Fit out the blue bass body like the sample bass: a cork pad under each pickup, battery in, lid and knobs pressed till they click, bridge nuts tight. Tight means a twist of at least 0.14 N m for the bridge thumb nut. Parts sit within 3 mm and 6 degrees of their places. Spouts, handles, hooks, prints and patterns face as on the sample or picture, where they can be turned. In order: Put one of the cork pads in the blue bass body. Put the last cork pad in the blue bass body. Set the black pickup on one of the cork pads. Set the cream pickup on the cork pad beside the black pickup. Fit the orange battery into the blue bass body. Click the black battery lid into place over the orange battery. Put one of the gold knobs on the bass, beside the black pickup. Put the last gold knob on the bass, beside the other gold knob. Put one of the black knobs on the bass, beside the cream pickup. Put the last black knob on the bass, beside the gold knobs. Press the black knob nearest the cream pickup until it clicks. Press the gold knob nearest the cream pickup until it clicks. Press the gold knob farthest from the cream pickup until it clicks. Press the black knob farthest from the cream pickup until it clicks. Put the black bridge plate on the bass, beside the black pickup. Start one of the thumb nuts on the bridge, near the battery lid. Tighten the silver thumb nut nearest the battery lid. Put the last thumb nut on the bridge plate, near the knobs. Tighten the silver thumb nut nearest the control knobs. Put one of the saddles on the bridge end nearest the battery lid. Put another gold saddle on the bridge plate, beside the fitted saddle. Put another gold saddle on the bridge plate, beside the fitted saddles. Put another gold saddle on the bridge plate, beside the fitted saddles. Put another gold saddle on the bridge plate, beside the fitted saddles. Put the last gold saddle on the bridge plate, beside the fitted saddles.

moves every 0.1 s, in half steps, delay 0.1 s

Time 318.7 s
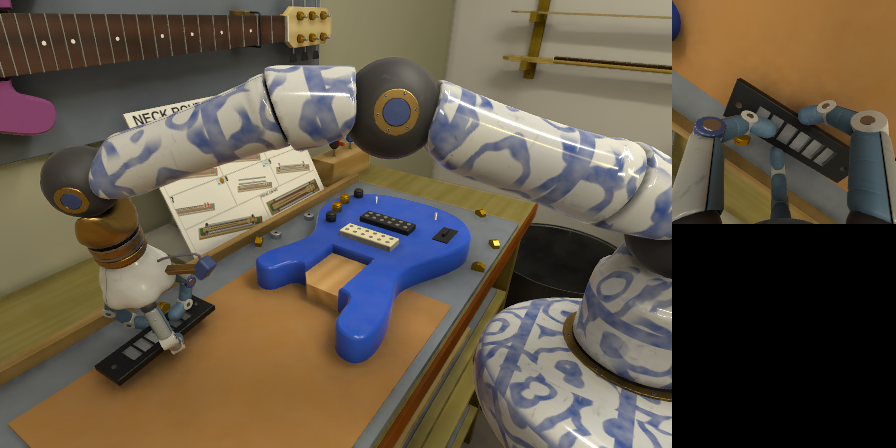C527 R444603372514597522447526419037t500482630i529508635m471508635e514524358

R557440552498530507500
R576452570498536505500
R588468579498540505500
R592484584496544506500
R594492585496548506500
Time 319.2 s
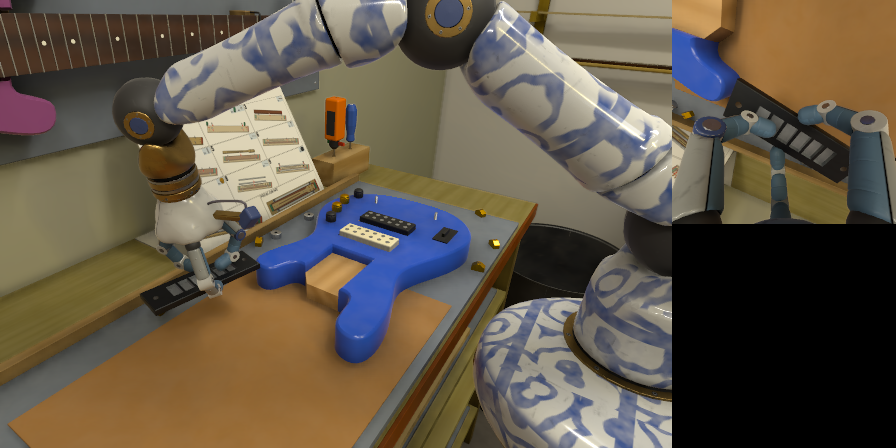C527 R458591385514598517428522434037t500482630i529508635m471508635e528502367

R594496585498550505500
R594498585497552503500
R594498585496552501500
R594496585496552501500
R594498583498552501500
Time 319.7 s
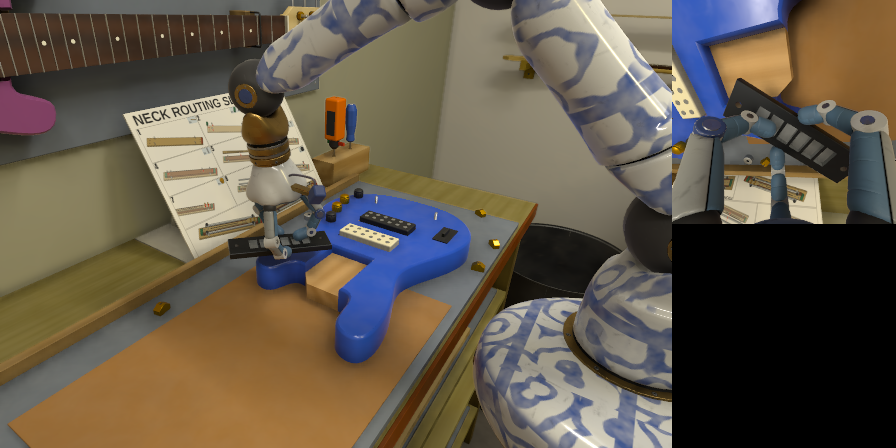C527 R487590410514599506404515478037t500482630i529508635m471507635e543490377

R594498585498552501500
R593498586497548499500
R594498585497546499500
R594498585497544499500
R594498585499542496500
